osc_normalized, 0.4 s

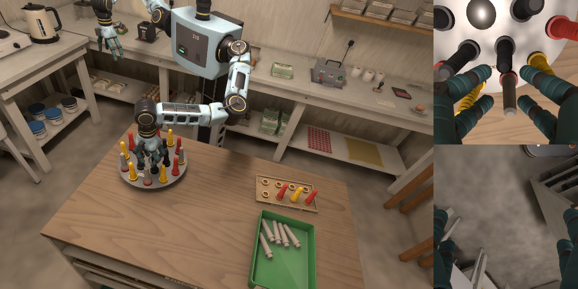R 310 -359 267, 0 0 -100, 0 100 0, 112, tips 19 -66 131, 19 66 131, -19 66 131, -19 -66 131. L 546 228 136, 0 0 -100, -33 94 0, 27, tips 18 21 131, 19 -22 131, -19 -21 131, -19 21 131. Base. Camera 892 738 829, -60 -39 -70, -64 76 13

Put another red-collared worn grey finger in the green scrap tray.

[0.000, 0.000, 0.000, 0.000, 0.000, 0.000, -1.00, 0.000, 0.000, 0.000, 0.000, 0.000, 0.000, 0.000, 0.000, 0.000, 0.000, 0.000, 0.000, 0.172, 0.114, 0.099, -0.001, -0.001, 0.399, 0.52, 0.000, 0.000, 0.000, 0.000, 0.000, 0.000, 0.000, 0.000, 0.000, 0.000, 0.000, 0.000, 0.000, 0.000, 0.000]
